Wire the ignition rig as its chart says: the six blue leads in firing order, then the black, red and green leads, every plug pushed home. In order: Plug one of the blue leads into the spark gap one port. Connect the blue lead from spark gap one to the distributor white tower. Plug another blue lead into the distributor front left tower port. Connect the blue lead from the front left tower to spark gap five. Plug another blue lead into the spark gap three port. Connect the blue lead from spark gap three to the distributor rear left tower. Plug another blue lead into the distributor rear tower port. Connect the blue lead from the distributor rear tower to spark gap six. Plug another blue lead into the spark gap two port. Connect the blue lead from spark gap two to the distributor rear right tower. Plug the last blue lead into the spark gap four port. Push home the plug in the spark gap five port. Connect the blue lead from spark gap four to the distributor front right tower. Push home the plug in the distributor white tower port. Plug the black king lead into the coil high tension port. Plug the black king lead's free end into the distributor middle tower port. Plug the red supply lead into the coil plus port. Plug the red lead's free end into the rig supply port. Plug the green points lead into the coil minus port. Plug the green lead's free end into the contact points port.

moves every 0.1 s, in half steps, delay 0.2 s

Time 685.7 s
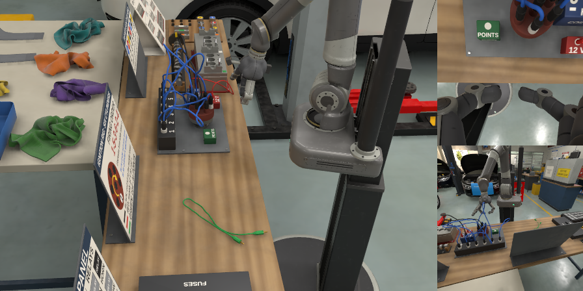C537 R528755666478598499494500600024t500475658i530622659m500522660r470625657e593618617

hold
hold
hold
hold
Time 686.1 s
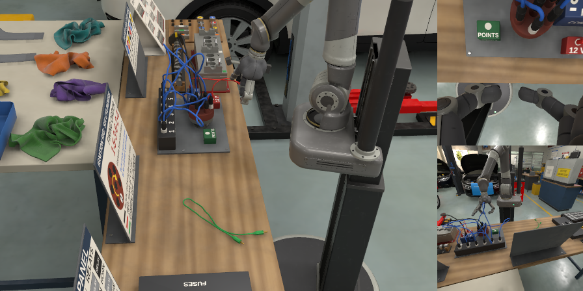C537 R528755666478598499494500600024t500475658i530622659m500522660r470625657e592618618

hold
hold
hold
hold
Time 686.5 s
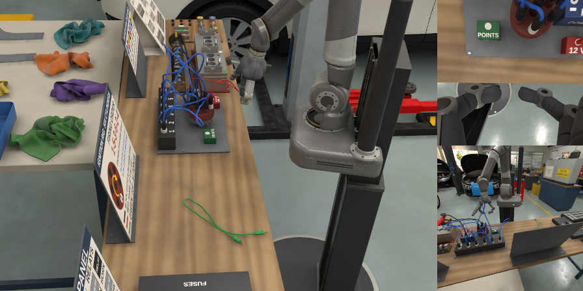C537 R528755666478598499494500600024t500475658i530622659m500522660r470625657e592618618

hold
hold
hold
hold
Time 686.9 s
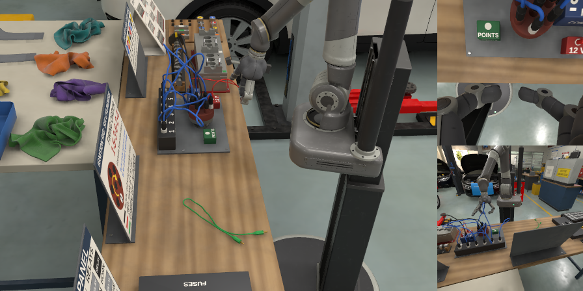C537 R528755666478598499494500600024t500475658i530622659m500522660r470625657e592618618

hold
hold
hold
hold
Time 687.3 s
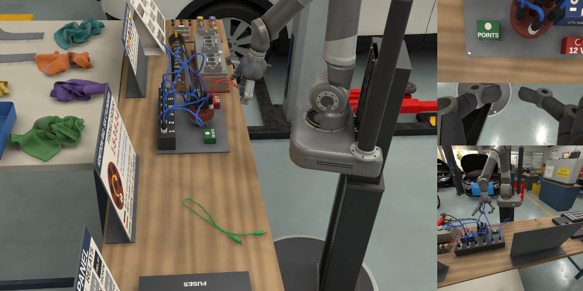C537 R528755666478598499494500600024t500475658i530622659m500522660r470625657e592618618

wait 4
R497498499 B499500500
R494498501 B497500500
R490500502 B495500500
R487500501 B493500500
R484500503 B492500500
